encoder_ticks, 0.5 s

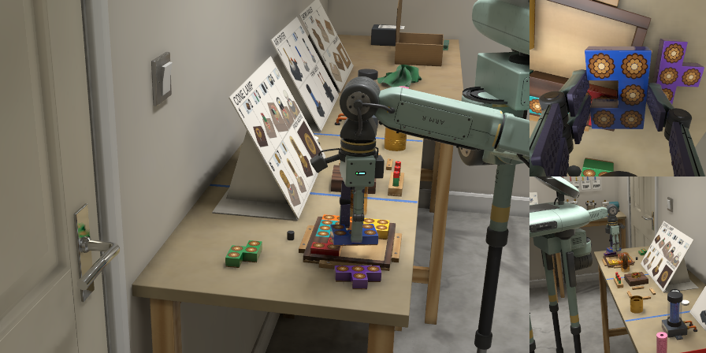R joints -89 104 74 108 71 100 -15, 602 243 78, 0 0 -100, 13 99 0, 54. Torso joints 591. Base. Camera 1008 1533 680, -17 -92 -35, -98 18 0
1031,3236,2889,3278,2860,3188,1881,54,591,0,0,2048

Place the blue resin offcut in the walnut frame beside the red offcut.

984,3236,2894,3354,2848,3156,2025,45,593,0,0,2048
